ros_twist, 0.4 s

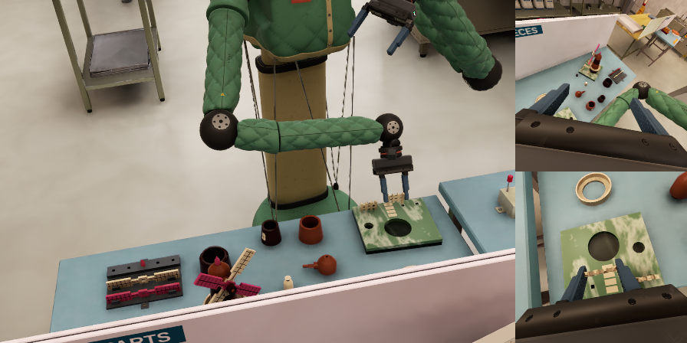R 723 46 88, 57 -10 -82, -17 -99 0, 51. L 682 -35 597, 35 -74 -57, -85 -50 13, 110. Base. Camera 1935 -627 1269, -77 16 -61, 27 96 -8

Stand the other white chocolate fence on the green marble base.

right_twist: {linear: {x: -0.038, y: 0.135, z: -0.046}, angular: {x: -0.01, y: 0.01, z: -0.02}}
right_gripper: {position: 0.049}
left_twist: {linear: {x: 0.000, y: 0.004, z: 0.000}, angular: {x: 0.00, y: 0.00, z: 0.00}}
left_gripper: {position: 0.110}
cmd_vel: {linear: {x: 0.000, y: 0.000}, angular: {z: 0.000}}
